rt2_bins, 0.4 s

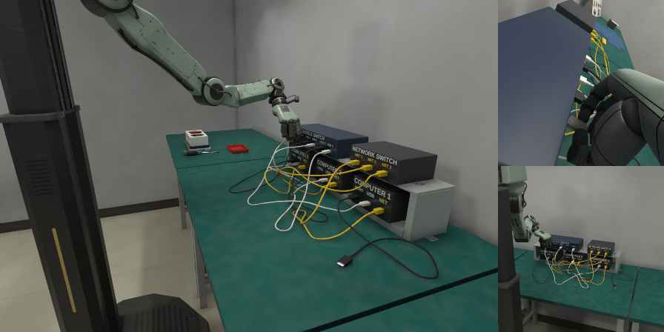R 696 118 948, 6 -9 -99, -9 -99 9, 0, tips 23 42 127, 27 70 131, 8 42 111, -14 52 67. Base. Camera 181 -923 1211, 28 91 -30, 95 -30 -2

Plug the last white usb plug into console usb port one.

0 135 128 128 128 128 128 255 128 128 128 128 128 128 128 128 128 128 128 128 128 128 128
